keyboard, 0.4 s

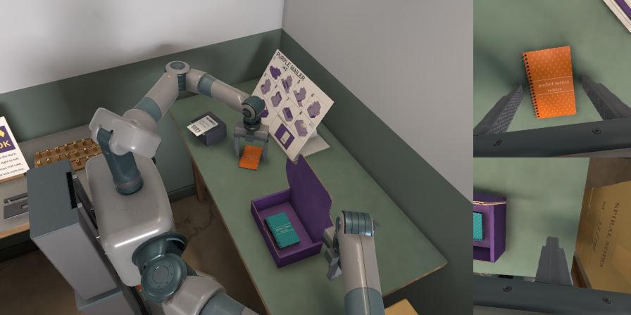R 266 973 436, 0 100 0, 35 0 -94, 0. L 53 1101 1019, 0 100 0, 97 0 -24, 105. Base. Camera 1118, 0 74 68, 100 1 0

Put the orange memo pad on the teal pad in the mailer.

-
